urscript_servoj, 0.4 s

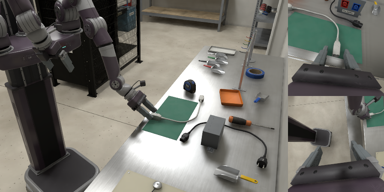R joints -4 22 -3 131 41 40 41, 358 -75 1159, -6 41 -91, 95 32 8, 94. L joints -4 57 72 28 38 -33 162, 597 226 880, 74 28 -61, 35 -93 0, 52. Torso joints 871. Base. Camera 1249 -578 1600, -56 65 -51, 75 66 0
servoj([-0.0704, 0.3857, -0.0551, 2.2854, 0.7123, 0.6903, 0.7070]) # right
rq_move(0) # right
servoj([-0.0696, 0.9926, 1.2572, 0.4939, 0.6627, -0.5709, 2.8341]) # left
rq_move(114) # left
set_torso([0.871])
set_base([0.000, 0.000, 0.0000])

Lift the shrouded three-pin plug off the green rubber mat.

servoj([-0.0703, 0.9874, 1.2581, 0.4980, 0.6661, -0.5691, 2.8310]) # left
rq_move(255) # left
